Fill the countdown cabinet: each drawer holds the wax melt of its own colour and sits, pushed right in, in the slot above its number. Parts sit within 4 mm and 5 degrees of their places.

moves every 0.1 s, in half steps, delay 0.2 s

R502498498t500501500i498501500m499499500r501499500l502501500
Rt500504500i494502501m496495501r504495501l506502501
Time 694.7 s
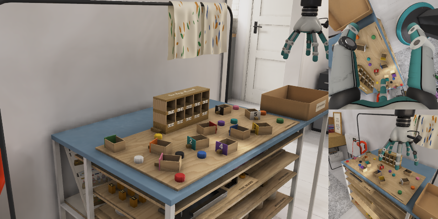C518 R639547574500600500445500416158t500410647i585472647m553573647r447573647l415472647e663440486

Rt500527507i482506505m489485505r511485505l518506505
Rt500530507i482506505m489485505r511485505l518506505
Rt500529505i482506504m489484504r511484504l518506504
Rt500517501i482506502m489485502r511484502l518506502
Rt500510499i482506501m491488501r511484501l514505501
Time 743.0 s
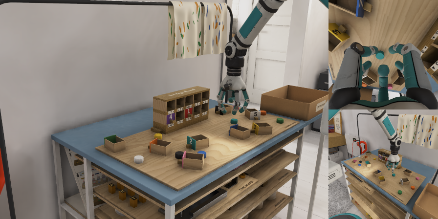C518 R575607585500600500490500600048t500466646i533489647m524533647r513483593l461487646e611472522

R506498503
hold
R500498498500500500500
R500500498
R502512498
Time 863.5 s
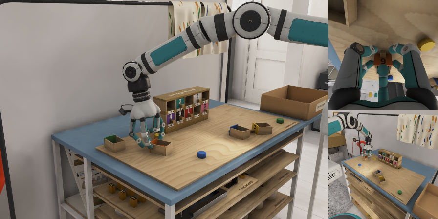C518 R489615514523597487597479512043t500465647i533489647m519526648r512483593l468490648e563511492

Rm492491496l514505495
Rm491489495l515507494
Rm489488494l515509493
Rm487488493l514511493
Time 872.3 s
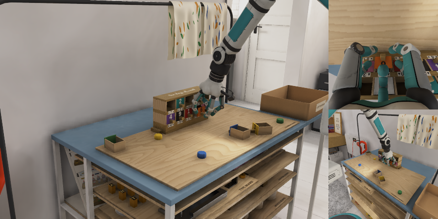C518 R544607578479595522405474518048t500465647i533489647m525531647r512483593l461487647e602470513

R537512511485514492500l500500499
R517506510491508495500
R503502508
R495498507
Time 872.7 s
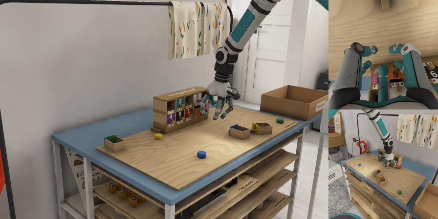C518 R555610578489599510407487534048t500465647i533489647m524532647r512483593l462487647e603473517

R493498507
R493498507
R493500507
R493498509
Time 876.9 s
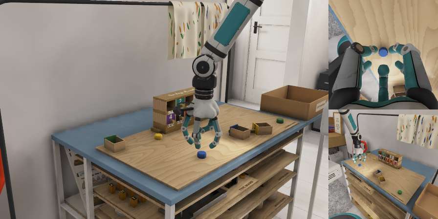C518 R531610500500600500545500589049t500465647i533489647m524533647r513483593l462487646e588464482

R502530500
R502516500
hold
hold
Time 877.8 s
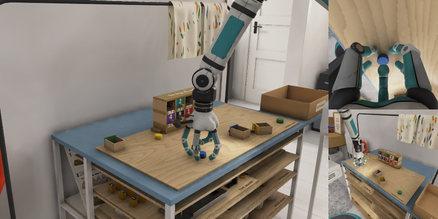C518 R531619500500600500545500589048t500465647i533489647m524533647r513483593l462487646e583470483

Ri491503499m496494501l507502501
Rm495492500l508503500
Rm494491499l509503499
Rm493491498l510503498
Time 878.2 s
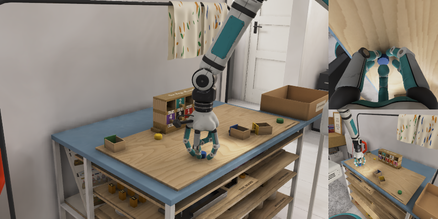C518 R531619500500600500545500589033t500479647i522493647m518525649r513483593l471490648e583470483

hold
Rm497496499l505502499
Rt500500499m496495498l507503499
Rm494493497l510504498
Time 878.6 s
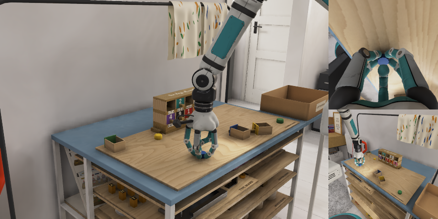C518 R531619500500600500545500589026t500480647i520494647m513517648r513483593l479493647e583470483

Rt500501498m492491495l511505496
R502496500t500502498m491489493l513506494
R502480500t500503499m489488492l513506493
R504460503500502500500t500503499l512507493
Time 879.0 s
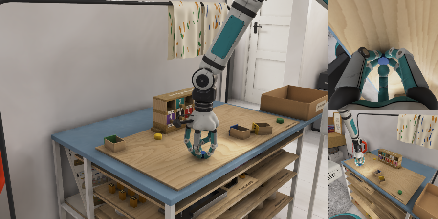C518 R531619500500600500545500589026t500479646i520494647m513517648r513483593l481493649e583470483

R513440512500510502500
R527434526500520502500
R548452551500540502500
R565478571500556502500
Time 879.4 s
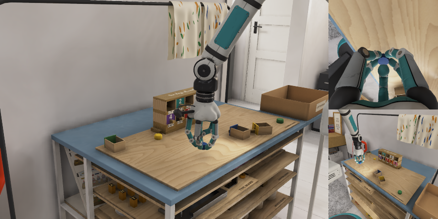C518 R533609502499600500550500587025t500480646i520494647m513516648r513483593l481494648e588465482

R574488583500564502500
R576488583500566502500
R578488583500566502500
R578488583502566500500
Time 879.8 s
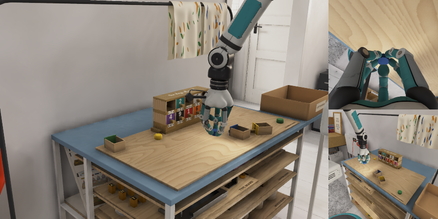C518 R546604517497600500581502558025t500480646i520494647m513516648r513483593l481494648e598459488

R576488583502564500500
R574490579502562502500
R565490571502556502500
R552490560502546500500
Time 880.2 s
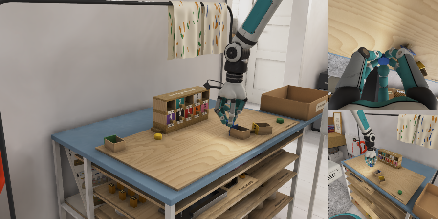C518 R564602538496600501600504507025t500480646i520494647m513516648r513483593l481494648e610456496

R539492542502534498500
R527494528502522498500
R514498514502512500500
hold
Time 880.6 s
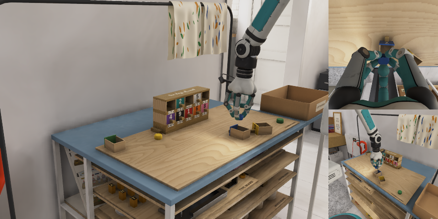C518 R573600547496600503598504481025t500480646i520494647m513516648r513483593l481494648e613455499

hold
hold
R502518500
R502540500
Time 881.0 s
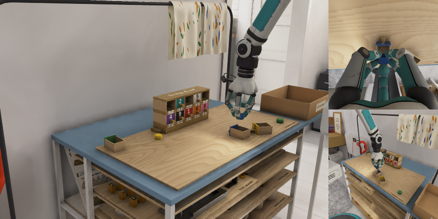C518 R574601548496600504597505478025t500480646i520494647m513516648r513483593l481494648e614455500

R502546500
R502538498
R502520498
R502506498
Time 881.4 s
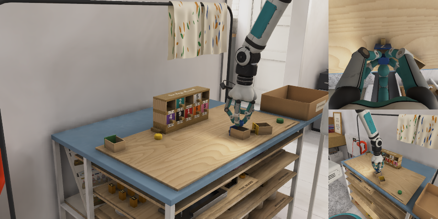C518 R574609548496600504597504478025t500480646i520494647m513516648r513483593l481494648e611459504

hold
hold
Rt500489500i508498499m505507500l492497500
Rt500489497m505506499
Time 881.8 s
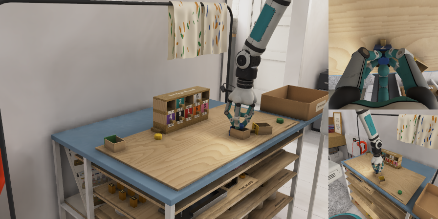C518 R574610548496600504597504478025t500480646i520494647m513516648r513483593l481494648e610460505

Rt500488498i507498499m505506499l493498499
Rt500492501i509497501m504506499l493498499
Rt500496503m505508500l492498499
Rm506509500l491497500
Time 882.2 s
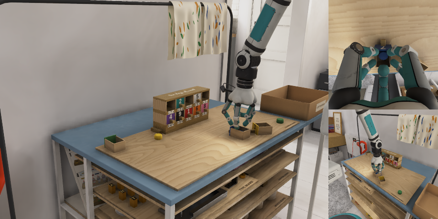C518 R574610548496600504597504478039t500467644i528491646m518523646r513483593l473491647e610460505

Ri502499500m505508500l491497500
Rm503505500
Rl496499500
hold
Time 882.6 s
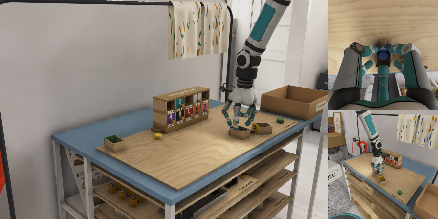C518 R574610548496600504597504478047t500465647i533489646m523531646r513483593l464488647e610460505

hold
R490496513493500493500
R478494525484500486500
R474506529476500481500
R478518525475500478500
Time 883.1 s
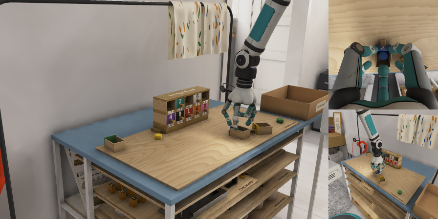C518 R572610550500600500598500478048t500465647i533489646m524533647r513483593l461488647e607463508

R488524516478500481500
R495524507484500486500
R500514502491500491500
hold
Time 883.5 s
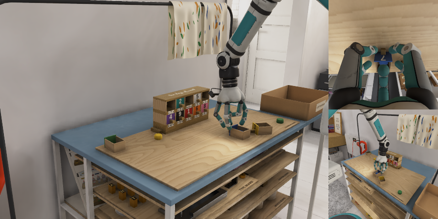C518 R568614554515597483596482479048t500465647i533489646m524533647r513483593l461488647e600475516

R502498498
hold
Rm494492500l510503500
hold
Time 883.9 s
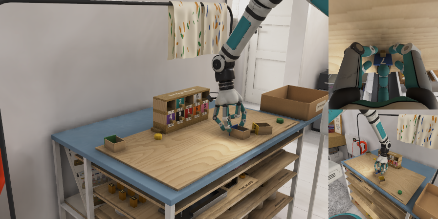C518 R568615554518597481596479480048t500465647i533489646m524533647r513483593l461488647e599476517

Rm494492500l510503499
hold
Rm495494499l507502499
Rm493492498l510504498
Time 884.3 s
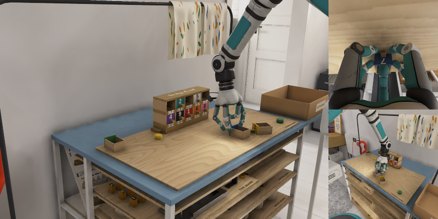C518 R568615554517597481596479480043t500465647i533489646m519526647r513483593l469490647e599476517

Rm491490497l512505497
Rm490489495l513507495
Rm489488493l515508493
Rl514509493
hold
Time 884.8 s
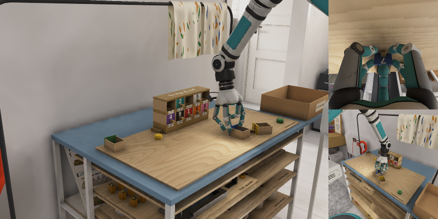C518 R568615554517597481596479480042t500465647i533489646m519525648r513483593l471489648e599476517

hold
R500478500
R500456500500496502500
R495436495500484502500
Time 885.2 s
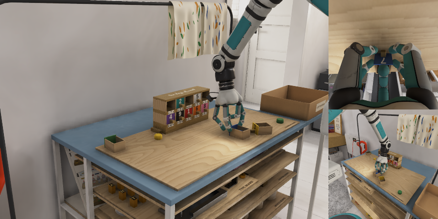C518 R568615554518597481596479480042t500465647i533489646m519524648r513483593l471490648e600475516

R489432492498470500500
R479452489498452498500
R474478486500438498500
R472490486500430498500
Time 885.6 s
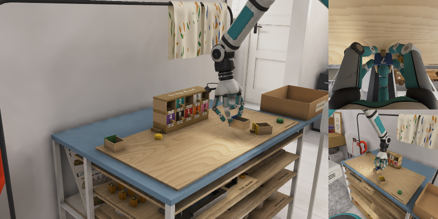C518 R567603553519597483598479492042t500465647i533489646m520524648r513483593l471490648e602469511

R472490486498428498500
R472490486498430500500
R472490484500430500500
R474490484500430500500
